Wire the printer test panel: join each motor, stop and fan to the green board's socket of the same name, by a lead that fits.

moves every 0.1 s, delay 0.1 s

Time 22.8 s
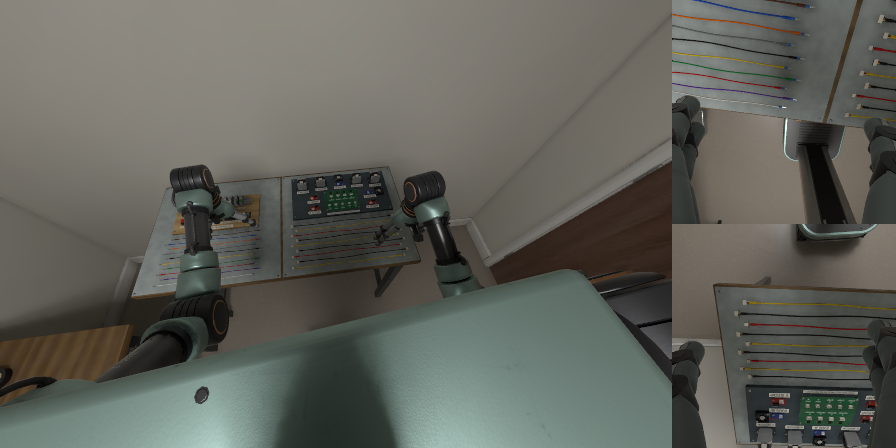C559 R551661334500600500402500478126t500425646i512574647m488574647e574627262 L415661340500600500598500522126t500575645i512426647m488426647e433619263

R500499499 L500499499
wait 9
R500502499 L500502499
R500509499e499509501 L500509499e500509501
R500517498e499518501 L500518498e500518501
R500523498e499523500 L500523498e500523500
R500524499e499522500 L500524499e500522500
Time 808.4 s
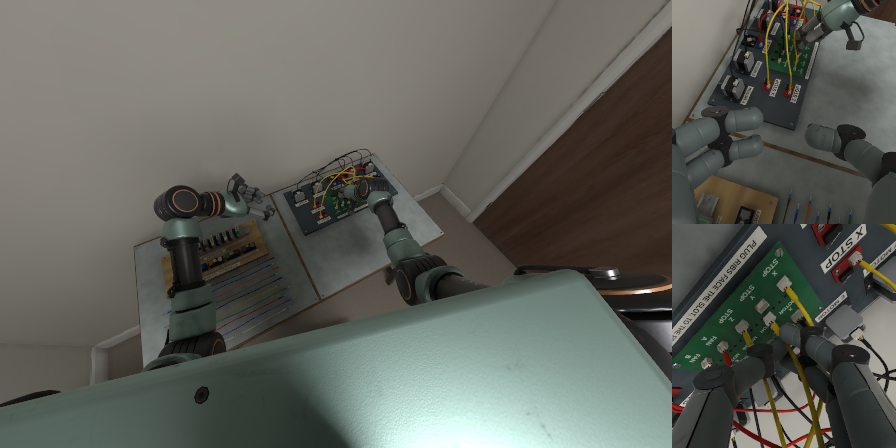C559 R509683390464580548411456508000t500494647i512504649m488502647e548621285 L449636349555567551568500427029t500524629i512477630m488477630e433626246

R499507499500502501500
R499507499500502501500
R500505499
R500503499
R500503498
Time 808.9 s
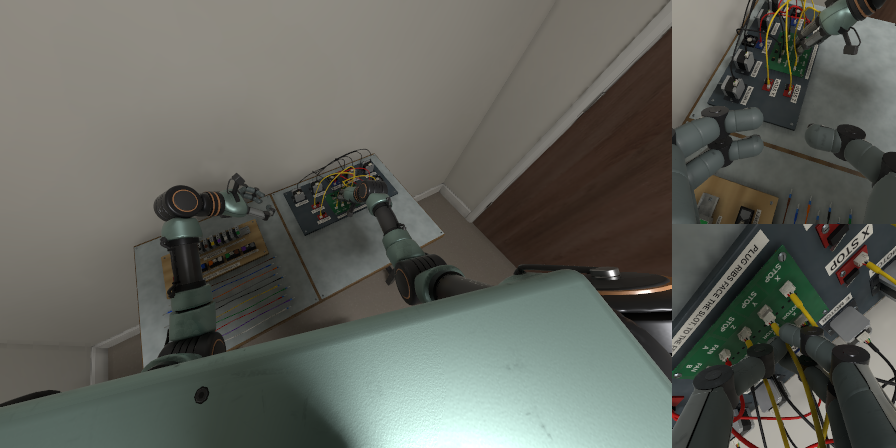C559 R509686390465580549411455510000t500494647i512504649m488502647e548621286 L449636349555567551568500427029t500524629i512477630m488477630e433626246

hold
R501502498
hold
hold
R500498499
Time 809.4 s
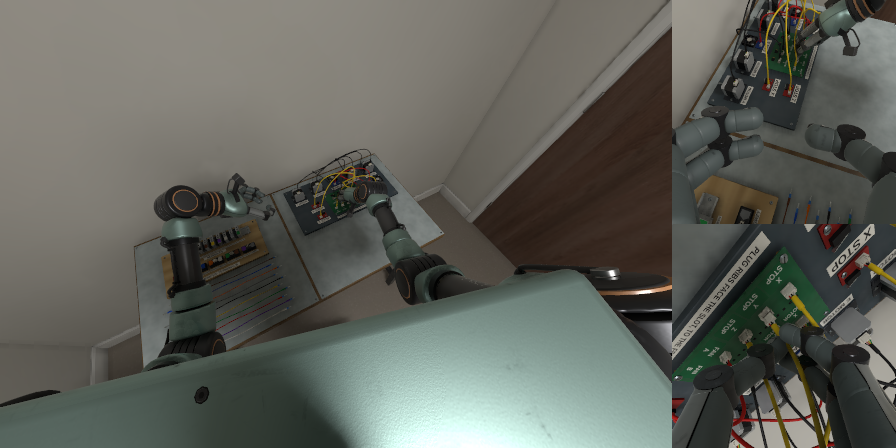C559 R509686390465580549411455510000t500495647i512504649m488502647e548621286 L449636349555567551568500427029t500524629i512477630m488477630e433626246

R500496499
R500496499
hold
R500500498
R500501498
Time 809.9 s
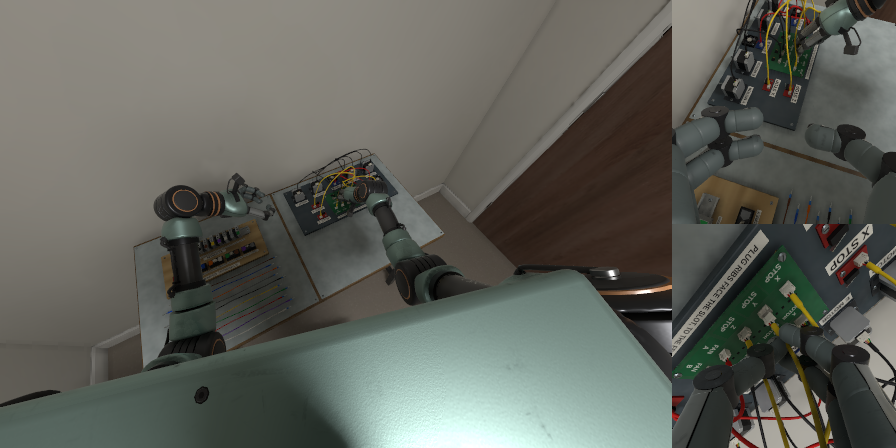C559 R509685390465580549411455510000t500494647i512504649m488502647e548621285 L449636349555567551568500427029t500524629i512477630m488477630e433626246

R500502499
R501503499
hold
hold
hold
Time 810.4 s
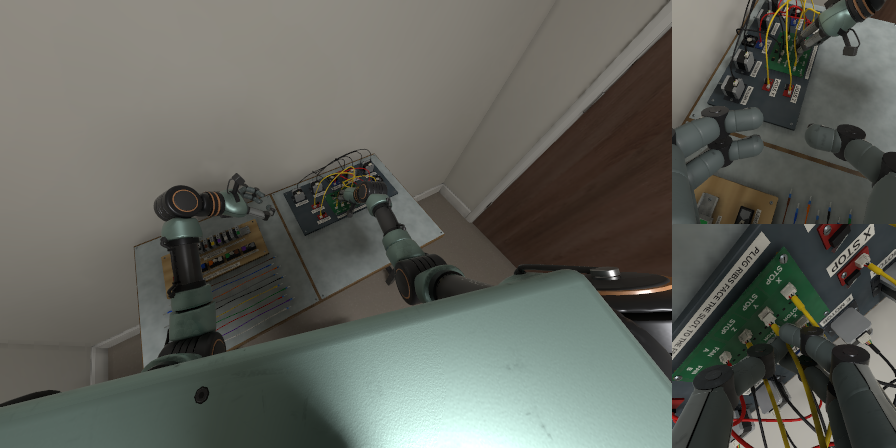C559 R509686390465580549411455510000t500495647i512504649m488502647e548621286 L449636349555567551568500427029t500524629i512477630m488477630e433626246

R501498499
R500496499
R500496499
hold
R500500498
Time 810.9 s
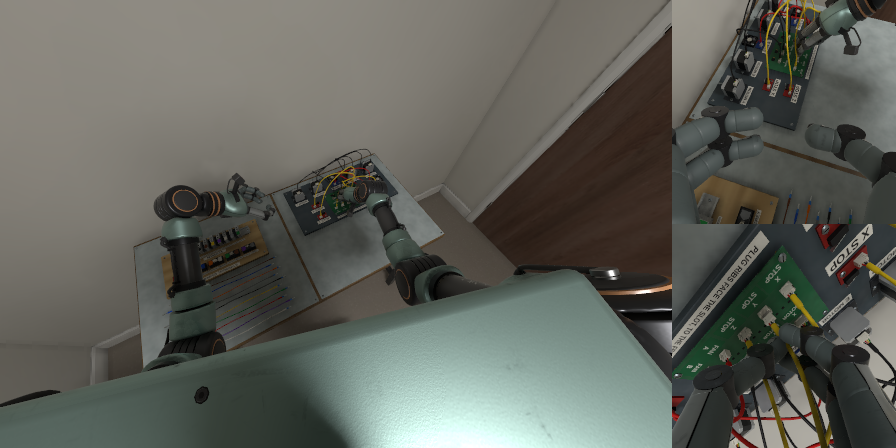C559 R509686389465580548411455510000t500494647i512504649m488502647e548621285 L449636349555567551568500427029t500524629i512477630m488477630e433626246

R500501499
R501502499
R501503499
hold
hold
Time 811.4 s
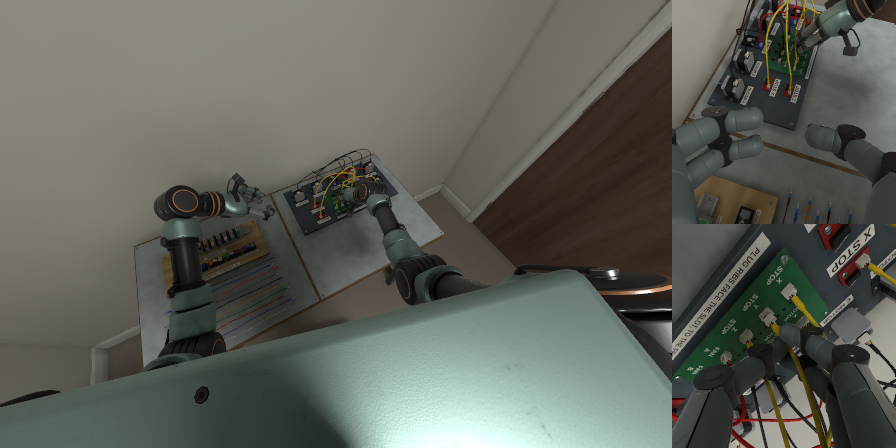C559 R509686390465580549411455510000t500495647i512504649m488502647e548621286 L449636349555567551568500427029t500524629i512477630m488477630e433626246

hold
R501503498
R501504498
R502505498
R502506498
R502507498
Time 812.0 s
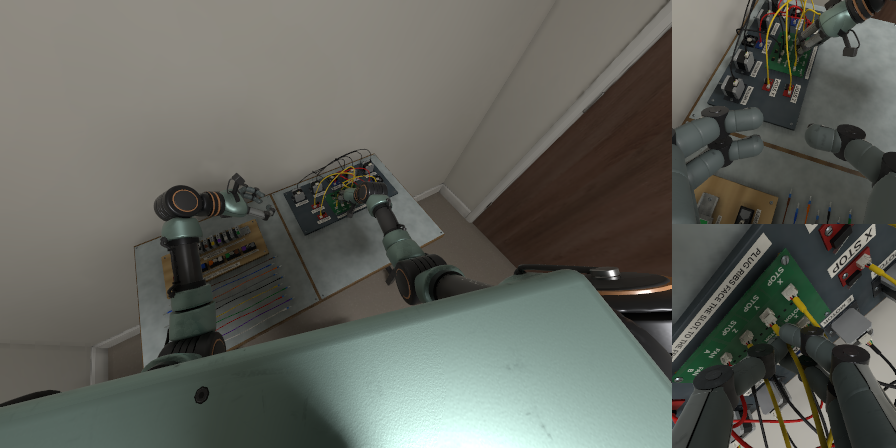C559 R509687390465580549411455510000t500495646i512504649m488502647e548621286 L449636349555567551568500427029t500524629i512477630m488477630e433626247

R502507498
R502507497t500509496i500490496m500493497
Rt500508497i500491496m500494497
hold
hold
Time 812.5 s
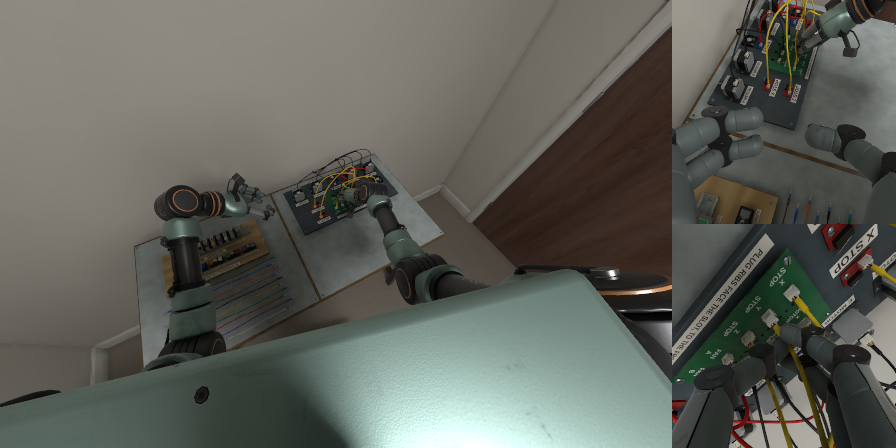C559 R509687390464579549412454510000t500496646i512505648m488502647e548621286 L449636349555567551568500427029t500524629i512477630m488477630e433626247

R501504498i500490496
R500501499t500508496i500489496m500492497
R500498499m500493497
R500496499t500507497i500490496
R500493499
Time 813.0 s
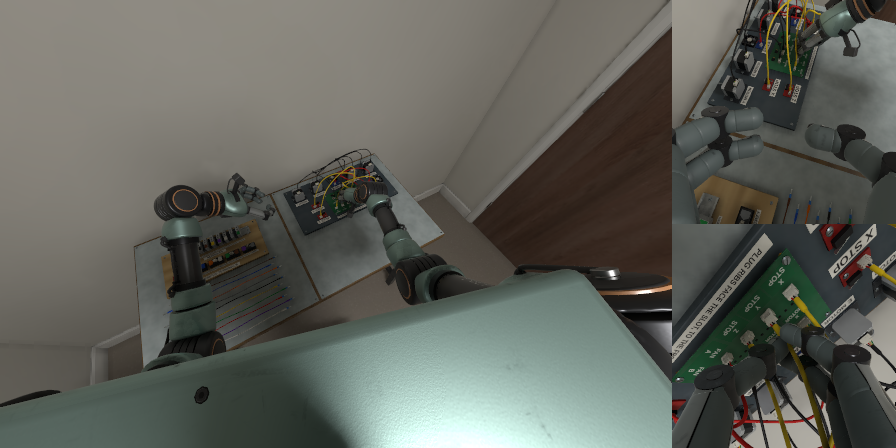C559 R509687390465580549411455510000t500496646i512505649m488502647e548621286 L449636349555567551568500427029t500524629i512477630m488477630e433626246

R500491499
R500493499
hold
hold
hold
R500500500499498500500
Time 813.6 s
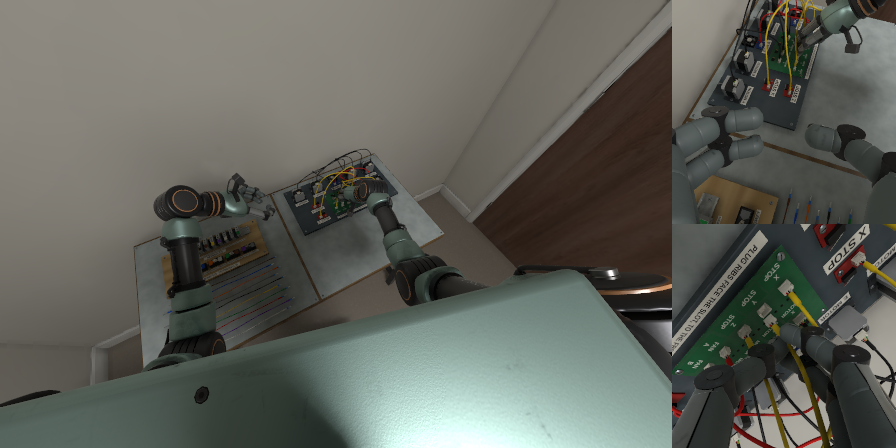C559 R509684389465580549411455510000t500495646i512505649m488502647e548621285 L449636349555567551568500427029t500524629i512477630m488477630e433626246

R501501501497495501500
R502501502496493502500
R502501502496494502500
R500503500498496501500
R500503499
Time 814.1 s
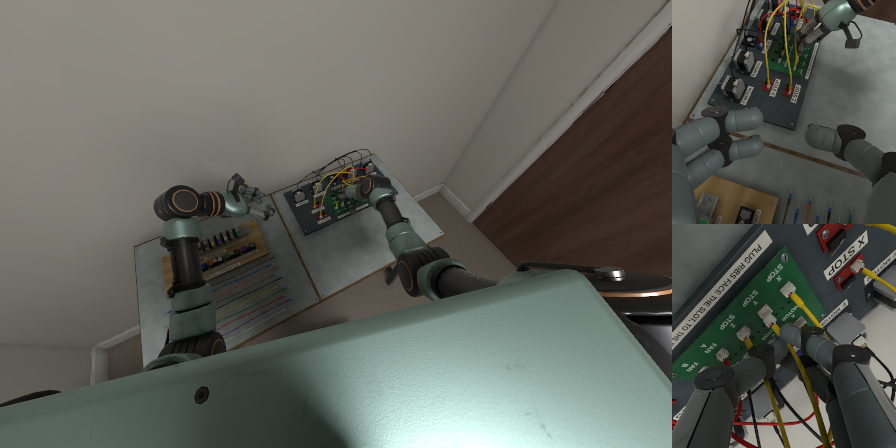C559 R509685390460582542412454505000t500495646i512505649m488502647e549619290 L449636349555567551568500427029t500524629i512477630m488477630e433626246

R501503498
R501502498
hold
hold
hold
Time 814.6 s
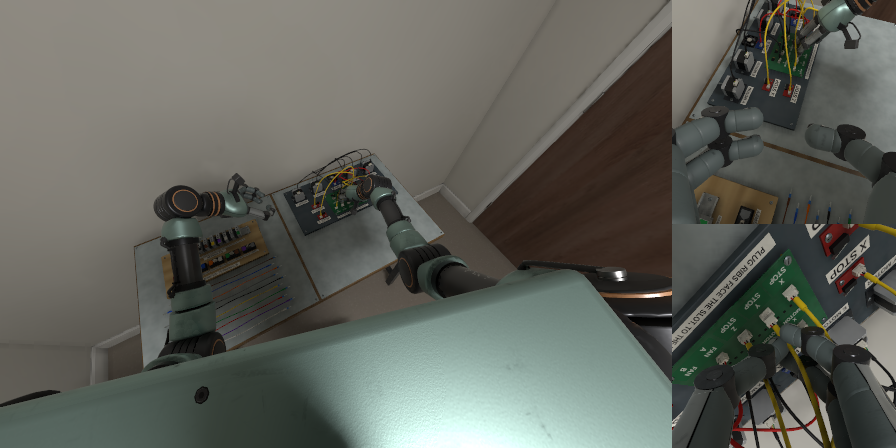C559 R509687390459581541412453504000t500495646i512505649m488502647e550618291 L449636349555567551568500427029t500524629i512477630m488477630e433626246

R500499499
R500496498
hold
R500498497t500507497m500494498
R500500498
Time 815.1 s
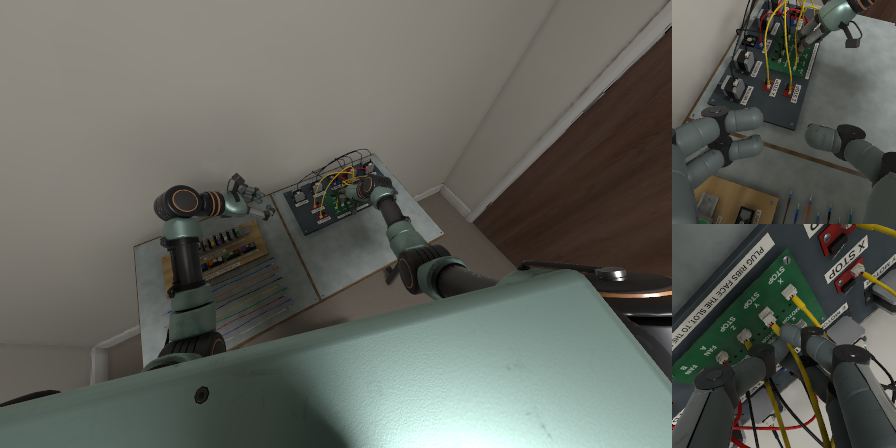C559 R509686390459582541412454504000t500495646i512505649m488502647e550618290 L449636349555567551568500427029t500524629i512477630m488477630e433626246

R500501498
R501502499i500491496m500494497
R501503499
hold
hold
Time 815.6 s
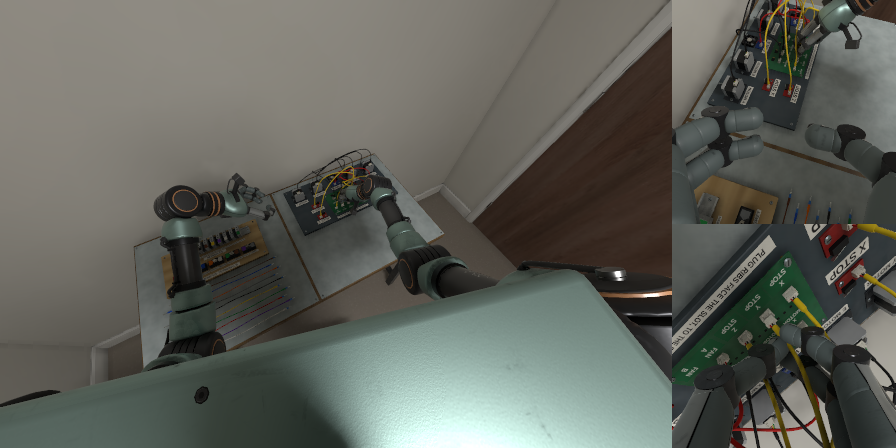C559 R509686390459581541412453504000t500495646i512505649m488502648e550618291 L449636349555567551568500427029t500524629i512477630m488477630e433626246

hold
R501499498
R500496498
hold
hold
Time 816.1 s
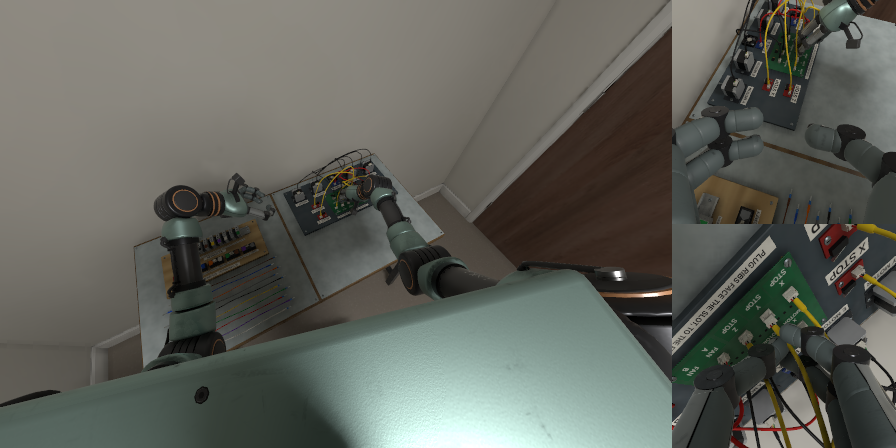C559 R509686390459582541412454504000t500495646i512505649m488502647e550619290 L449636349555567551568500427029t500524629i512477630m488477630e433626246

R500500499
R500501499
R501502499
R501503498
hold
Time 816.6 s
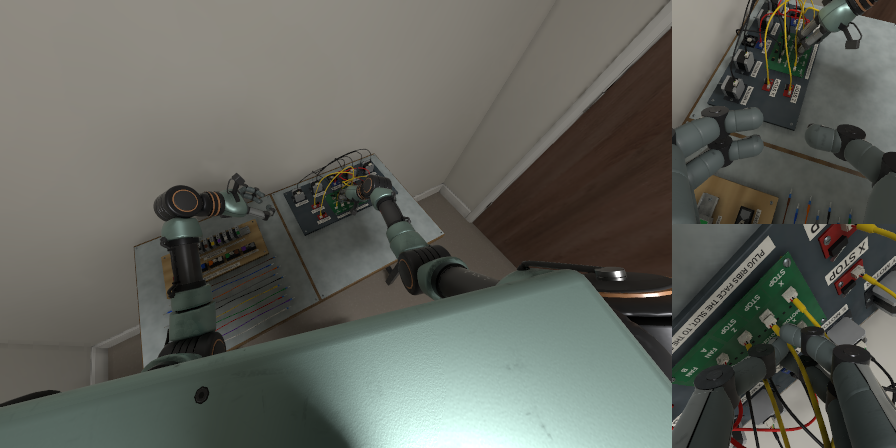C559 R509686390459581541412453504000t500495646i512505649m488502647e550619290 L449636349555567551568500427029t500524629i512477630m488477630e433626246

hold
R501503499
R501504499
R502505498
R502506498
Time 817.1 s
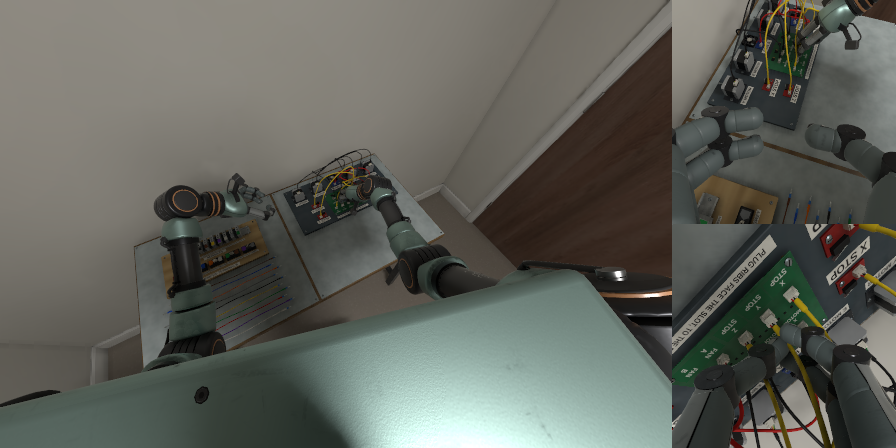C559 R509687390459581541412453504000t500496646i512505648m488502647e550618291 L449636349555567551568500427029t500524629i512477630m488477630e433626246

R502508497
R502508497499500500500t500508496i500490496m500493497
hold
hold
R502508498
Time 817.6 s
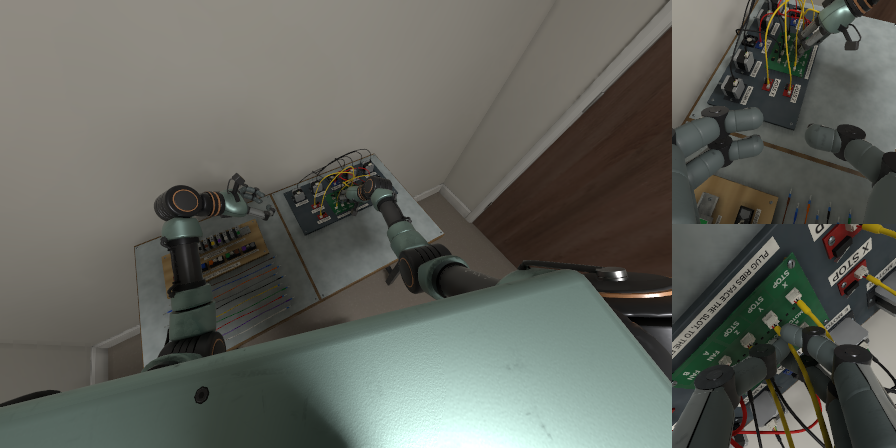C559 R509688390458581541412453504000t500496646i512505648m488502647e550618292 L449636349555567551568500427029t500524629i512477630m488477630e433626247

R502510498
R502511497
R502512497t500506497i500490496m500494497
hold
hold
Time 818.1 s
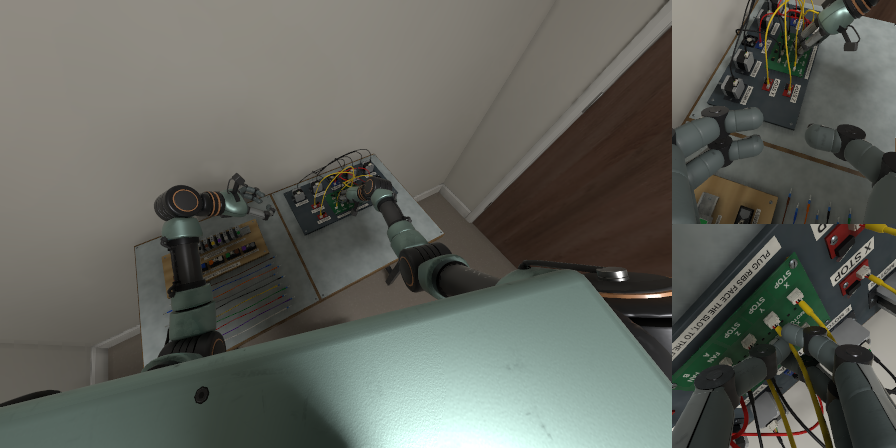C559 R510689391458581541412452504000t500497645i512506648m488502647e550618293 L449636349555567551568500427029t500524629i512477630m488477630e433626247

hold
hold
R501503497
R500498498
R499496499
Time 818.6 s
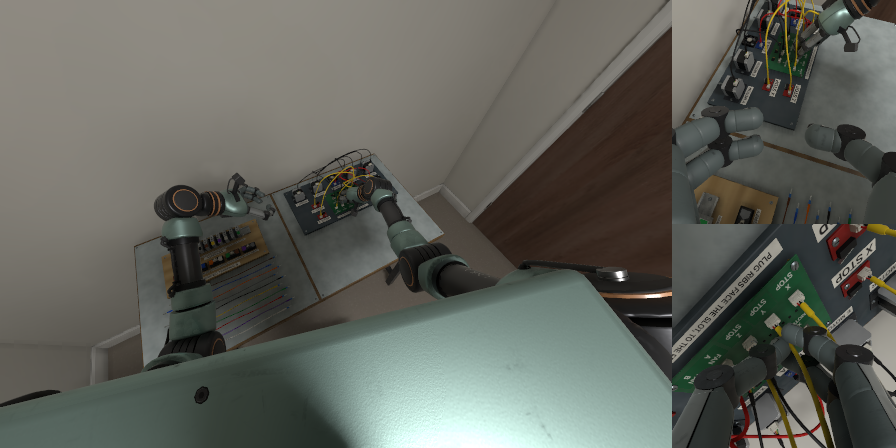C559 R510688390458581541412453504000t500497645i512506648m488502647e550618292 L449636349555567551568500427029t500524629i512477630m488477630e433626247

R499495499t500507497m500493497
R500495499t500507497
hold
Rt500507497
hold
Rm500495498
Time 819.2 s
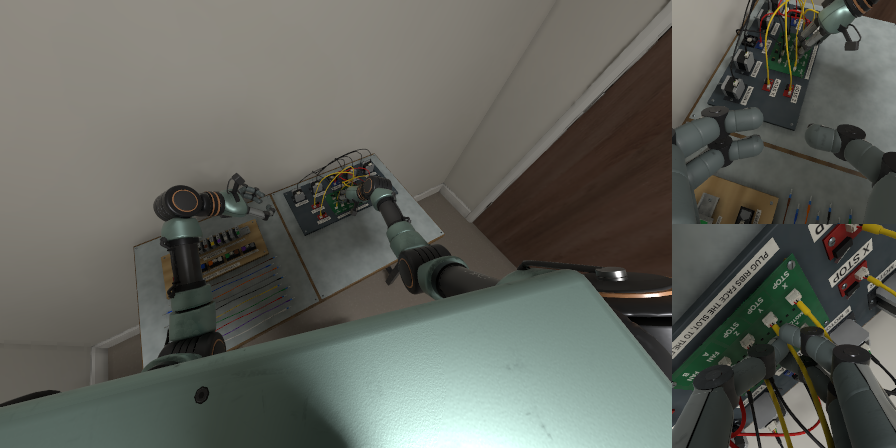C559 R509688390459582540412453504000t500495646i512504648m488502647e550618290 L449636348555567551568500427029t500524629i512477630m488477630e433626246

hold
R500497499t500506498i500493497
R500496499
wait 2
Rt500507497
hold
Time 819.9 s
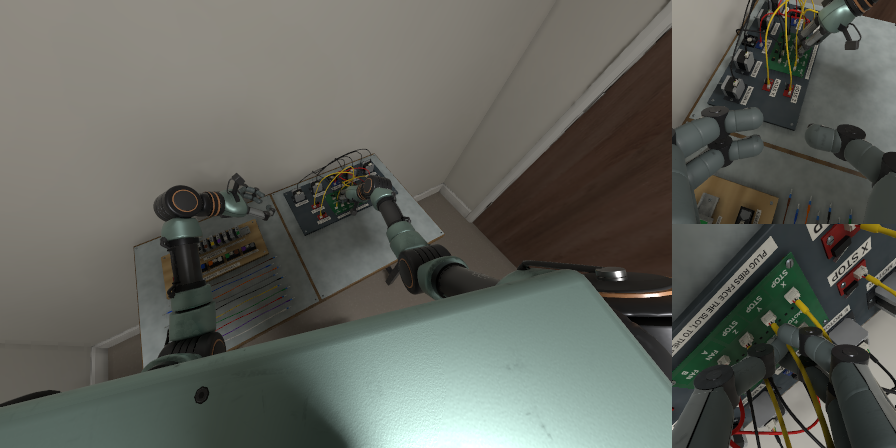C559 R509687390459582541412453504000t500495647i512503648m488501647e550618290 L449636348555567551568500427029t500524629i512477630m488477630e433626246

hold
Ri500493497
hold
R500495499t500508497
R500494499t500508496m500495498
hold
Rt500509496i500493497m500494498
Rm500494497
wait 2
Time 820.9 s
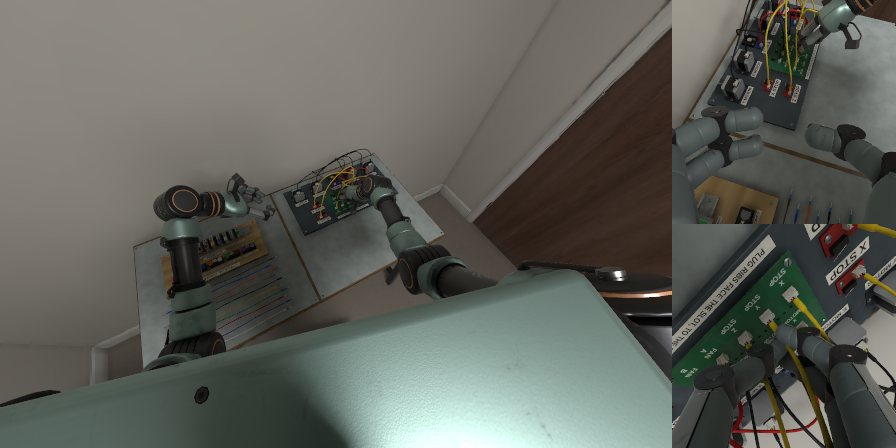C559 R509686390459582540412453504000t500494647i512501648m488500647e550618290 L449636348555567551568500427029t500524629i512477630m488477630e433626246

Rt500510495
R501496498
Ri500493496m500494497
Rt500510495
hold
Rt500511495
Rt500510495
Rt500505496i500500498m500499498
Rt500495498i500510500m500509499
Rt500488499i500516500m500516500
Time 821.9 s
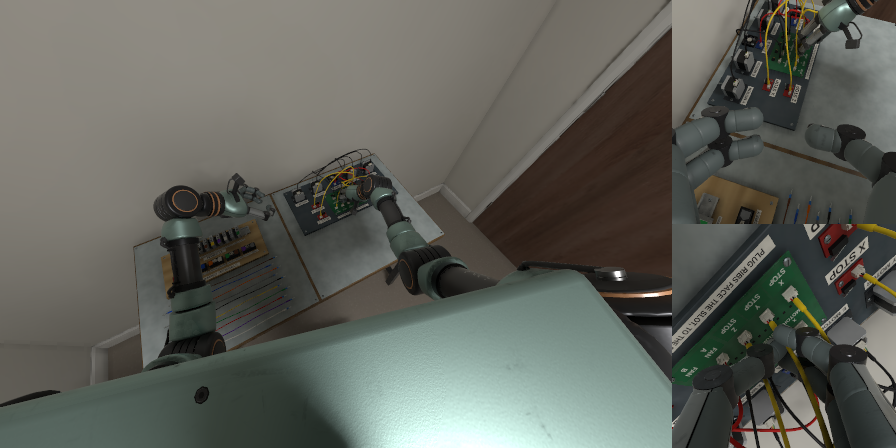C559 R509686389459582541412453504000t500494646i512500646m488501647e550619290 L449636348555567551568500427029t500524629i512477630m488477630e433626246

Rt500487500i500518501
Ri500516501m500513501
Rt500496500i500507500m500506500
Ri500502500
Ri500499500
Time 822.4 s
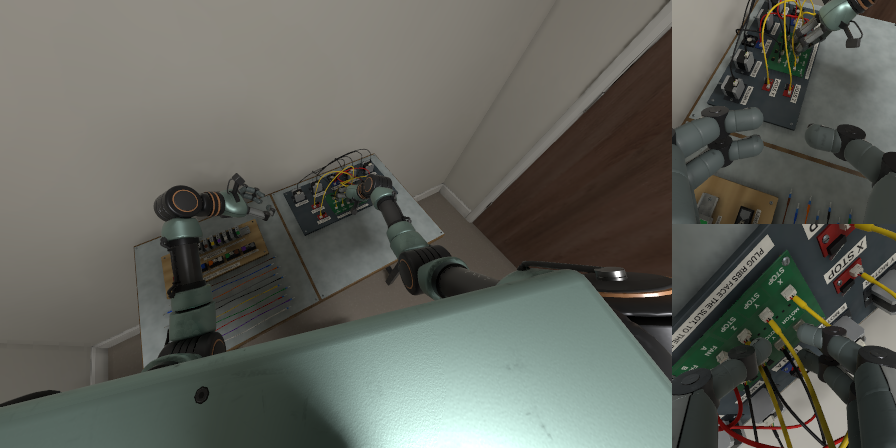C559 R509686390459581541412453504020t500481646i512518646m488517647e550619290 L449636349555567551568500427029t500524629i512477630m488477630e433626246

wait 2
R500499498m500499500
R500499498
R498497493500498500500
R497495487500496500500
R497494483500496500500
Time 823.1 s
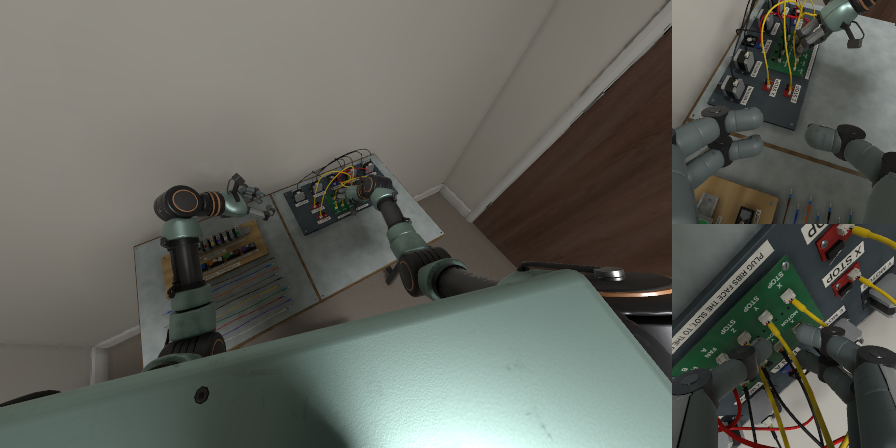C559 R509685388458582540412453503019t500482645i512518646m488517646e550619289 L449636348555567551568500427029t500524629i512477630m488477630e433626246

R497493483500496500500
R497491483500495500500
R498489483500494500500m500501500
R498486482500494500500
R499484482500494500500t500496500i500504500m500505500
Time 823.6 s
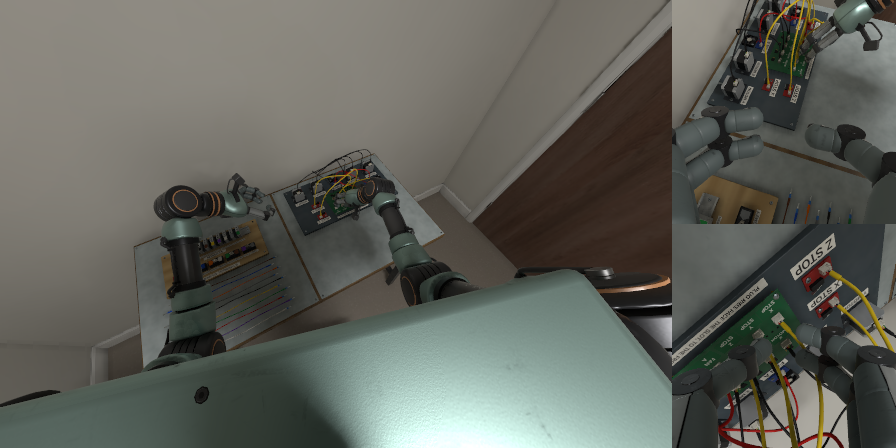C559 R507681380455582536412453495019t500482645i512518646m488517646e551623282 L449636349555567551568500427029t500524629i512477630m488477630e433626246

R499482480500494500500t500487500i500513500m500513500
R500479481500494501500t500480500i500520500m500520500
R502473485500494501500
R504466489500494501500
R506460492500494500500
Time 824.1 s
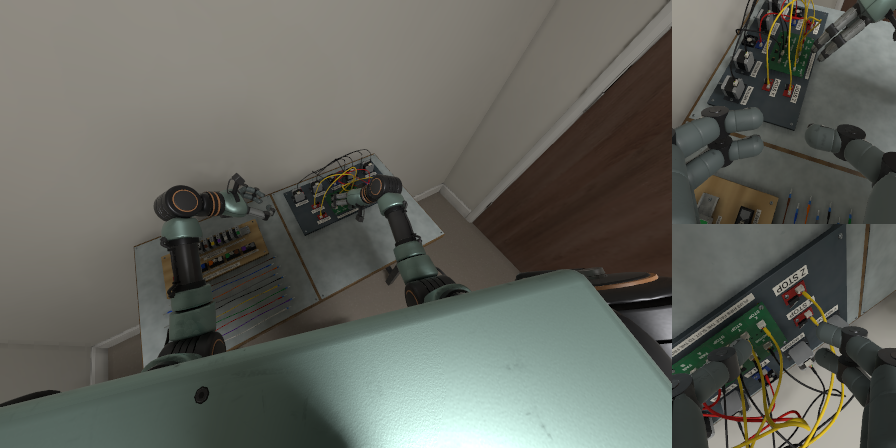C559 R507670371451581531413453485054t500463646i512535647m488535646e553626275 L449636349555567551568500427029t500524629i512477630m488477630e433626246

R507457492499494500500
R508456491500494500500
R508459490500495500500
R505472492500497500500
hold
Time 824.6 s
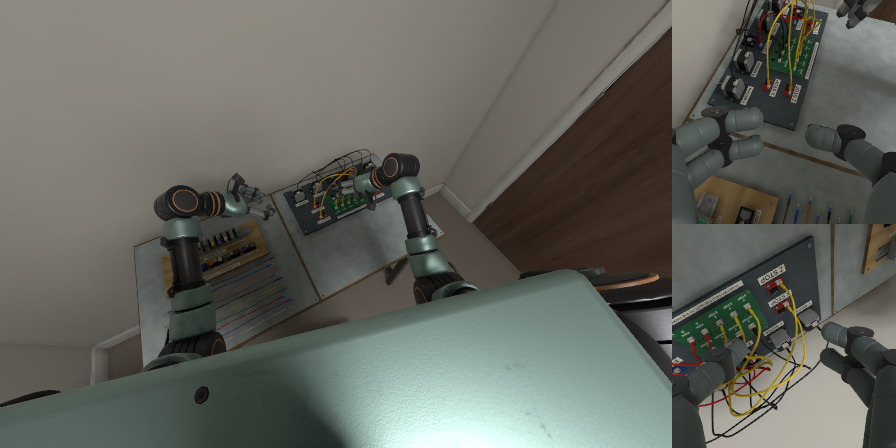C559 R511649367448581527415453477059t500461645i512538646m488537646e558625277 L449636349555567551568500427029t500524629i512477630m488477630e433626246

R500498499500499500500
hold
hold
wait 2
R500500499
R500502499
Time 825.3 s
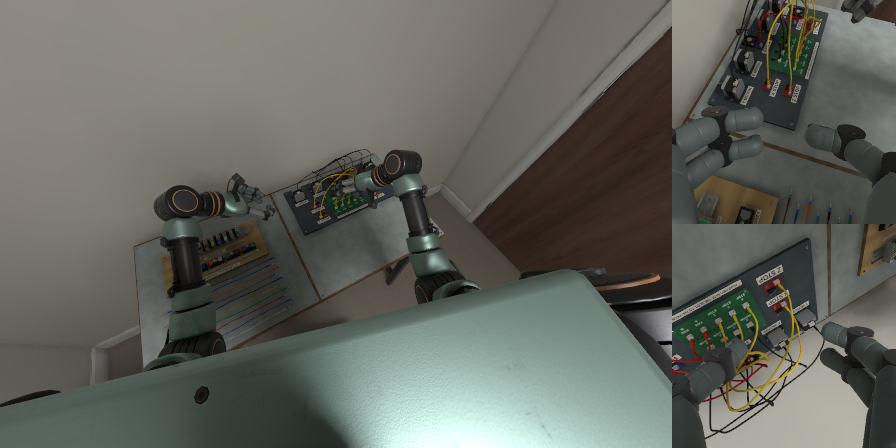C559 R511648366448581526415453477059t500461645i512538646m488537646e559625277 L449636349555567551568500427029t500524629i512477630m488477630e433626246

hold
hold
hold
R520504500500497499500
R539509501499493499500
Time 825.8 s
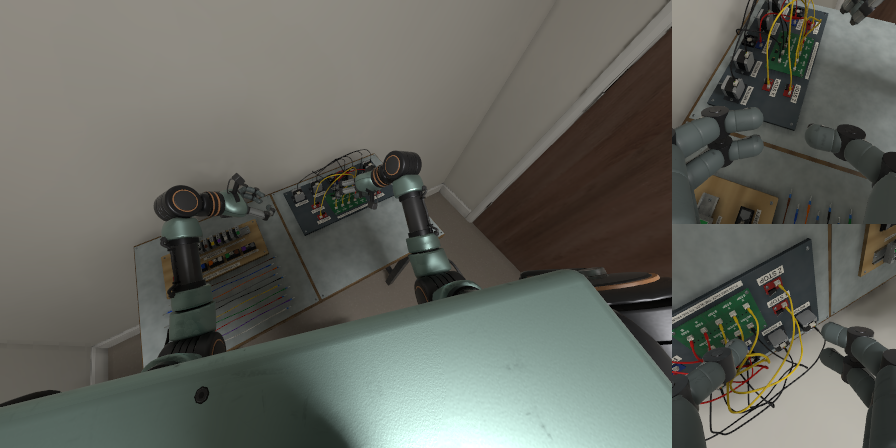C559 R511649367448581526415453477059t500461645i512538646m488537646e559625277 L449636349555567551568500427029t500524629i512477630m488477630e433626246

R551509502499491499500
R552505502499492500500
R551501501500494500500
R550497500500494500500
R548493500500495500500
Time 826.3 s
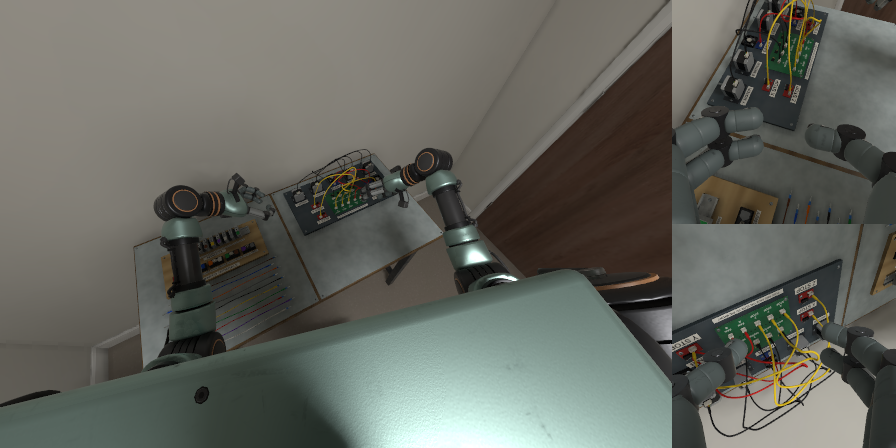C559 R534653367446582518418454466059t500461645i512538646m488538646e582620280 L449636349555567551568500427029t500524629i512477630m488477630e432626246

R548490501500496500500
R548486501501497501500
R544484501501497501500
R528488500
R510494500
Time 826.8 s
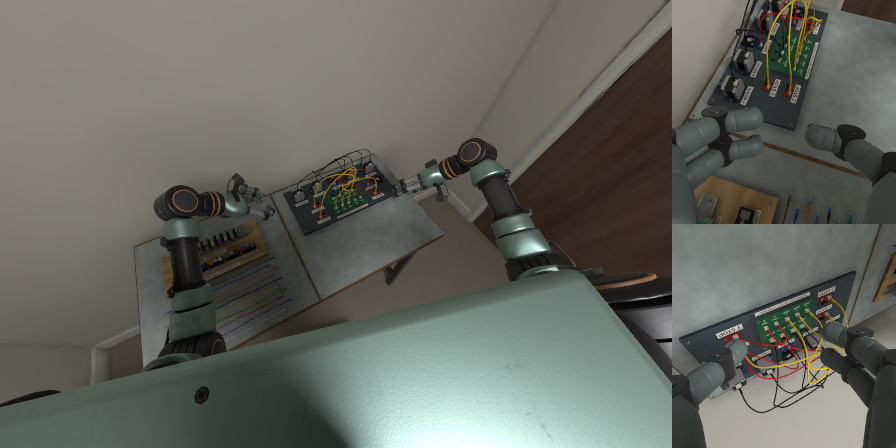C559 R559647368444582515421453460059t500461645i512538646m488538646e602608281 L449636349555567551568500427029t500524629i512477630m488477630e432626246

hold
hold
hold
hold
hold
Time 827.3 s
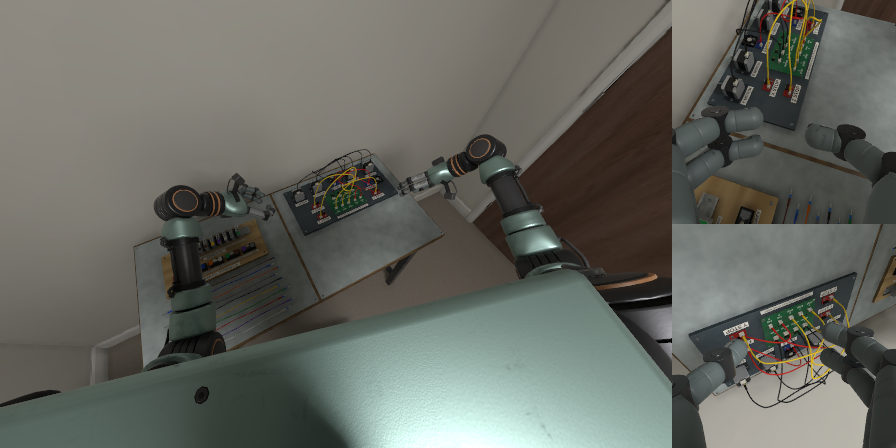C559 R562646369444582514421453460059t500461645i512538646m488538646e604607282 L449636349555567551568500427029t500524629i512477630m488477630e433626246

R499499498
hold
hold
hold
hold
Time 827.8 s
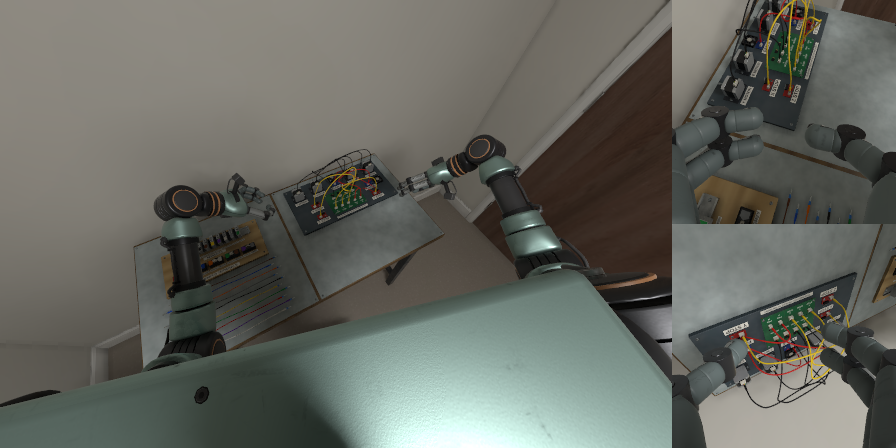C559 R561646369444582514421453460059t500461645i512538646m488538646e604607281 L449636349555567551568500427029t500524629i512477630m488477630e433626246

B504493505
B510480513
R501500500 B518465523
B524455530
B528449534
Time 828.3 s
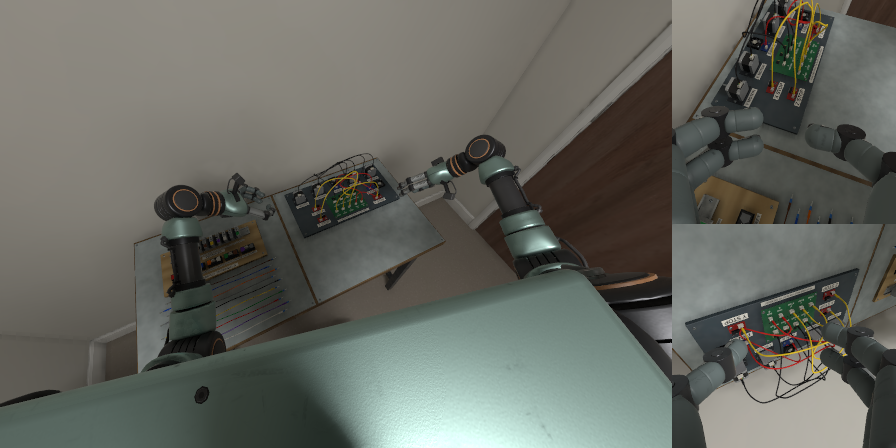C559 R562645370445582515421454459059t500461645i512538646m488538646e605607281 L450636350555566551568500427029t500524629i512477630m488477630e433626248

B528448534
B526450532
B522459528
B516471520
B508486510
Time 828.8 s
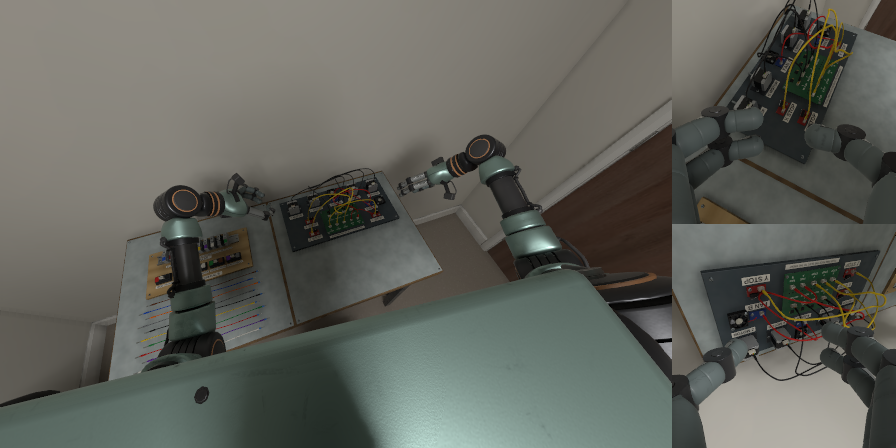C559 R560647368444581514422453460059t500461645i512538646m488538646e602607278 L448636348554567551568500427029t500524629i512477630m488477630e430626244

hold
hold
hold
hold
hold
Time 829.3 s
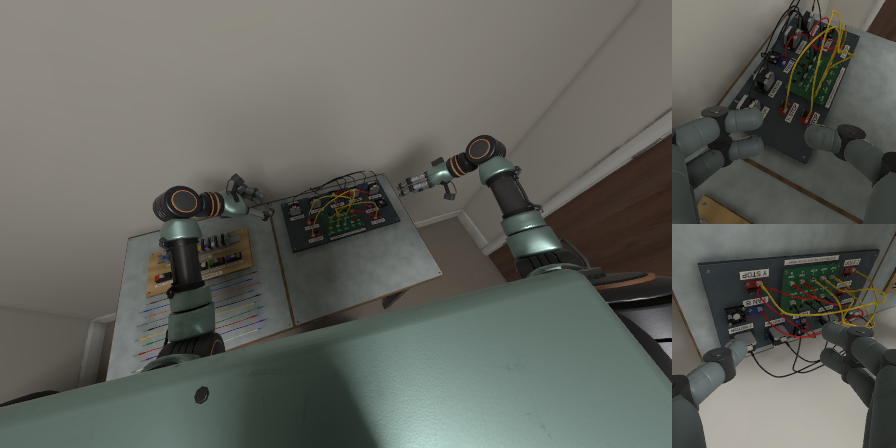C559 R562646369444582515421454459059t500461645i512538646m488538646e605607282 L449636349555566551568500427029t500524629i512477630m488477630e433626247

hold
hold
hold
hold
hold
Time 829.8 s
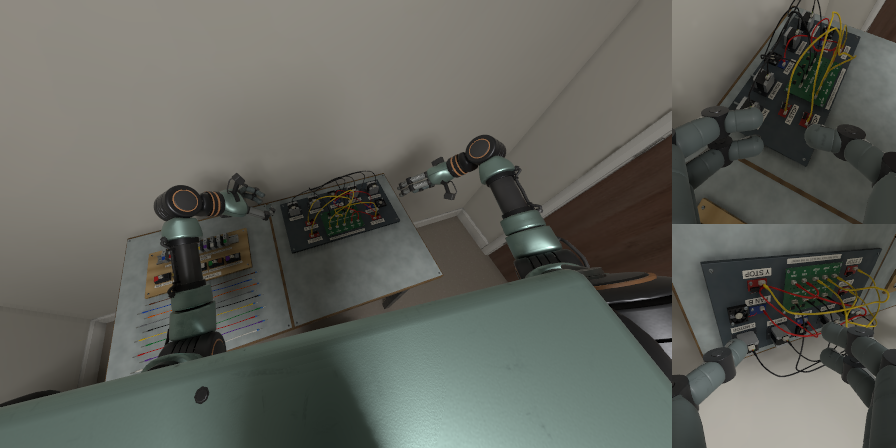C559 R561646369444582514421453460059t500461645i512538646m488538646e604607281 L449636349555567551568500427029t500524629i512477630m488477630e432626246

R482503509502498498500t500506500i500494500m500494500
R465507519503496496500t500512500i500488500m500488500
R453506523503495495500t500512500i500488500
R452503521503495494500t500512500i500488500m500488500
R454501517503495494500t500508500i500492500
